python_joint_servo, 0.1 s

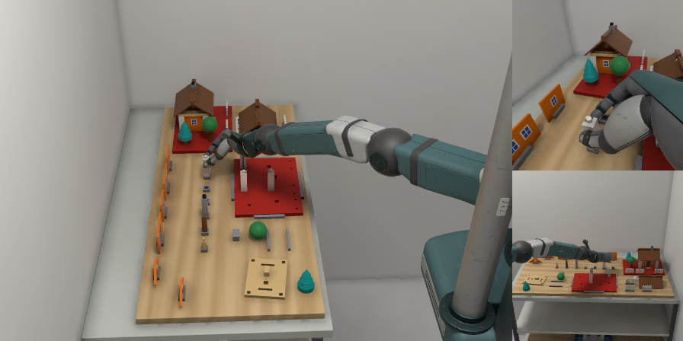R joints -44 89 27 7 59, 652 633 77, -1 72 -70, 100 2 1, 10, tips 15 29 125, 16 65 126, 6 44 74. Torso joints 687. Base. Camera -817 529 1118, 81 -1 -59, -2 -100 -1
arm.servo_j([-0.776, 1.559, 0.474, 0.126, 1.035])
arm.gripper.move(0.010)
arm.move_thumb(0.015, 0.029, 0.125)
arm.move_index(0.016, 0.065, 0.126)
arm.move_middle(0.006, 0.044, 0.074)
torso.move(0.687)
base.move(0.000, 0.000, 0.000)

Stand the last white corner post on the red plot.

arm.gripper.move(0.003)
arm.move_thumb(0.015, 0.034, 0.125)
arm.move_index(0.016, 0.059, 0.126)
